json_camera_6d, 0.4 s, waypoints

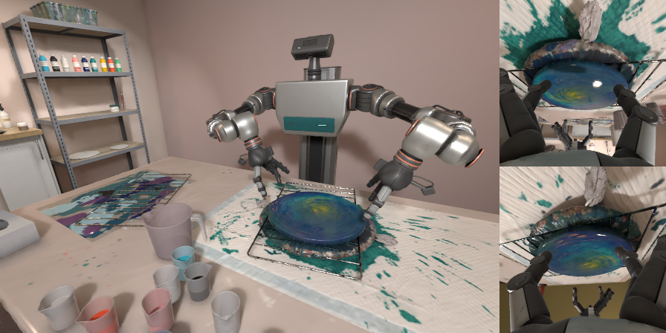R 77 68 850, 40 91 9, 52 -31 80, 99, tips 0 -59 145, 23 104 128, 0 57 146, -23 104 128. L 346 111 692, -32 80 51, -52 30 -80, 99, tips 0 59 145, 23 -104 128, 0 -57 147, -23 -103 128. Base. Camera 466, -4 -94 -33
{"right": {"position": [0.077, 0.068, 0.850], "rotation": [-0.755, 0.271, 0.597, 0.520, -0.309, 0.797], "gripper": 0.099, "thumb": [0.000, -0.059, 0.145], "index": [0.023, 0.104, 0.128], "middle": [0.000, 0.057, 0.146], "ring": [-0.023, 0.104, 0.128]}, "left": {"position": [0.346, 0.111, 0.692], "rotation": [0.792, 0.523, -0.314, -0.518, 0.305, -0.799], "gripper": 0.099, "thumb": [0.000, 0.059, 0.145], "index": [0.023, -0.104, 0.128], "middle": [0.000, -0.057, 0.147], "ring": [-0.023, -0.103, 0.128]}, "base": [0.000, 0.000, 0.000]}

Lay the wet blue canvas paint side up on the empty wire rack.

{"right": {"position": [0.067, 0.112, 0.868], "rotation": [-0.766, 0.279, 0.580, 0.499, -0.312, 0.809], "gripper": 0.099, "thumb": [0.000, -0.059, 0.144], "index": [0.023, 0.103, 0.128], "middle": [0.000, 0.058, 0.146], "ring": [-0.023, 0.103, 0.128]}, "left": {"position": [0.360, 0.156, 0.706], "rotation": [0.805, 0.516, -0.294, -0.496, 0.311, -0.811], "gripper": 0.099, "thumb": [0.000, 0.059, 0.145], "index": [0.023, -0.104, 0.128], "middle": [0.000, -0.058, 0.147], "ring": [-0.023, -0.103, 0.129]}, "base": [0.000, 0.000, 0.000]}
